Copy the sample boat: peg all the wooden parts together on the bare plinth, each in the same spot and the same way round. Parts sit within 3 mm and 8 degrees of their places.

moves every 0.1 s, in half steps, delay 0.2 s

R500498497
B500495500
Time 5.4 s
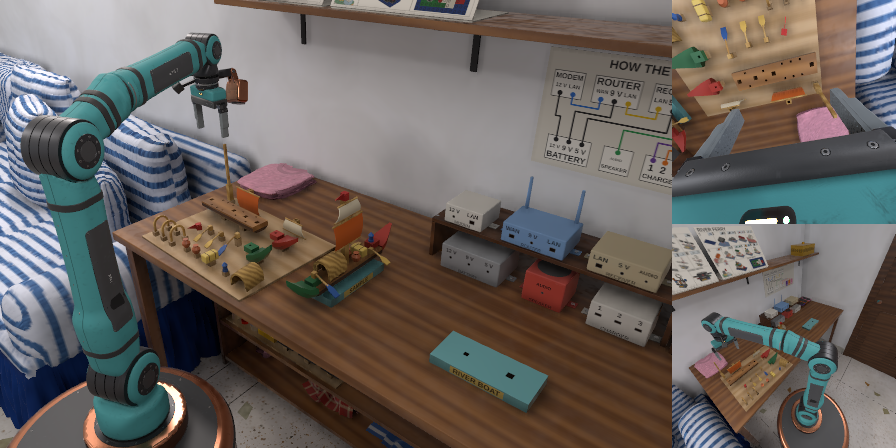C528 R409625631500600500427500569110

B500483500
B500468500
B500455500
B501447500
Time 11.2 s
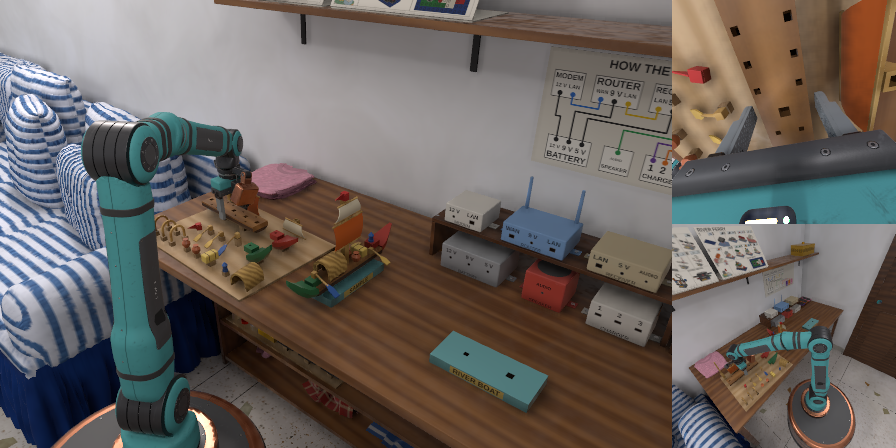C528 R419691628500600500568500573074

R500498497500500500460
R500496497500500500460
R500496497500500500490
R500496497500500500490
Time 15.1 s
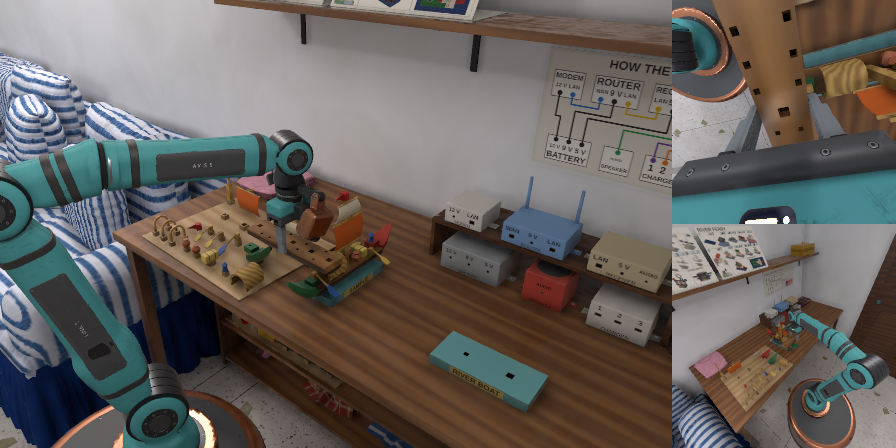C528 R478659519499600501566500575058

R618510404
R621514410
R626516416
R627518420
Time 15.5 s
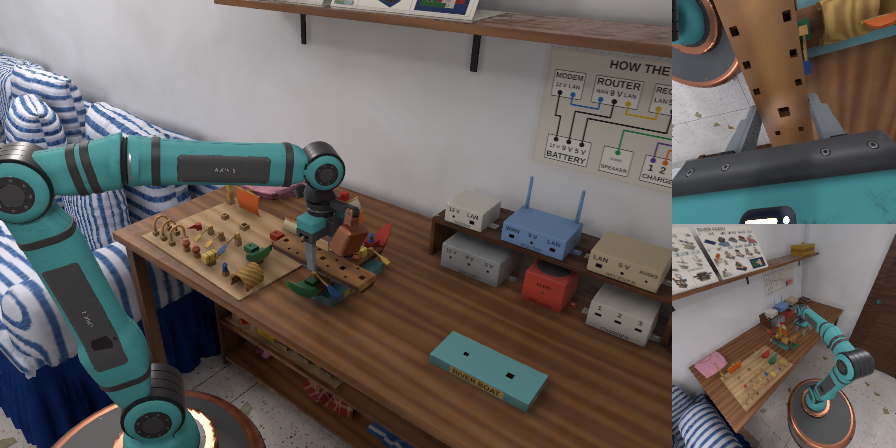C528 R496660504499600501566500575058

R630520423499498498500
R630520426
R630522426
R630522427
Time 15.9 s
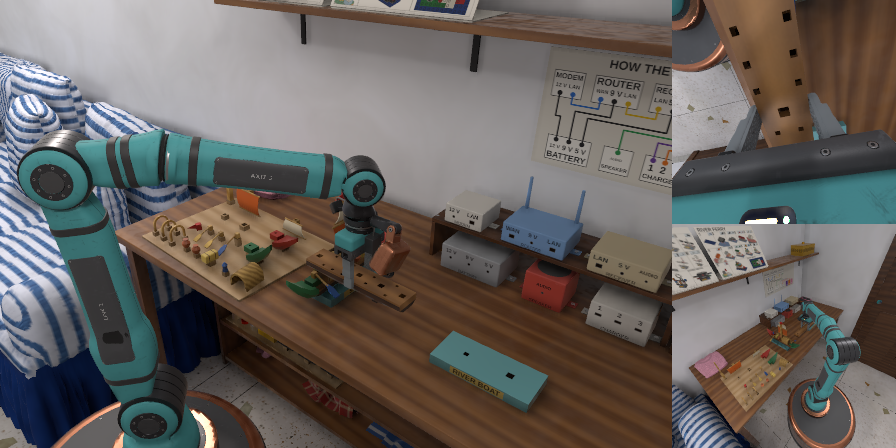C528 R517663492500600501566500575058

R630520427
R629520426
R626518423
R625518418500498500500
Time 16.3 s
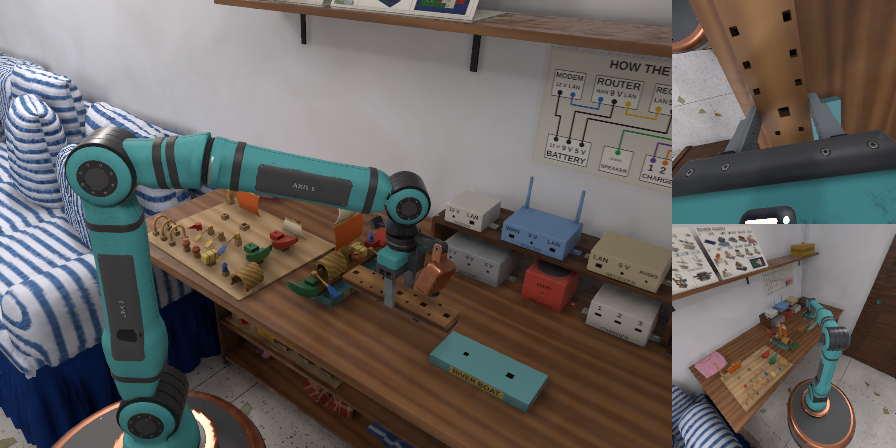C528 R537667481500600501566500576058

R622520415
R617522413
R606530412
R591540418
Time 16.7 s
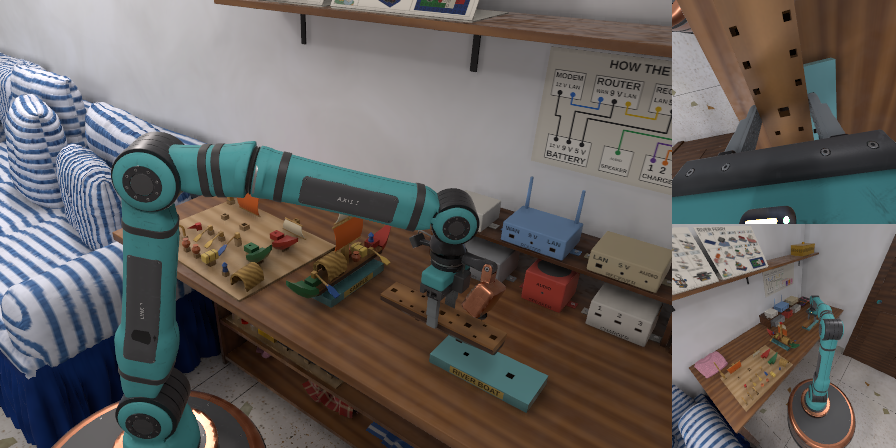C528 R557670468499600501565500576058

R565548435
R542552457
R521542475
R509530489
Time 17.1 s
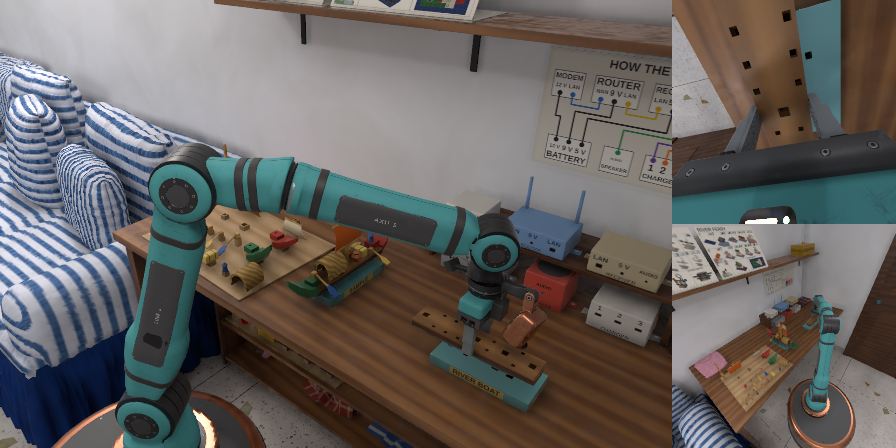C528 R570678456499600501565500576058

R502516496
hold
hold
hold
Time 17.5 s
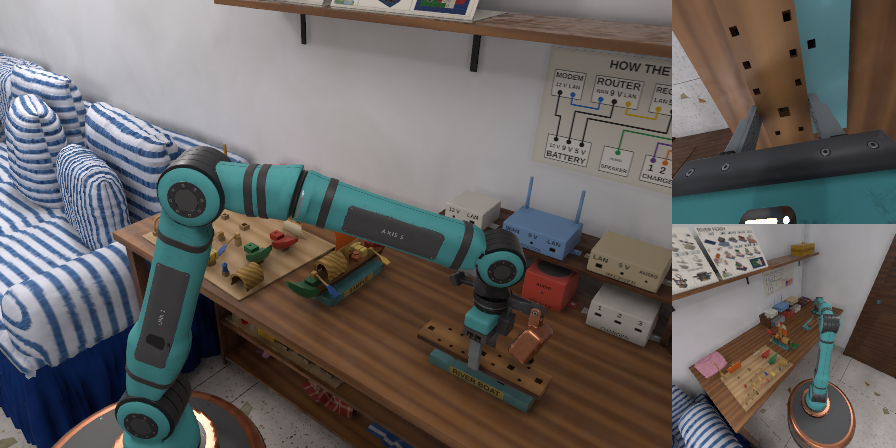C528 R571682455499600501565500576058

hold
hold
R496494501
R494494502
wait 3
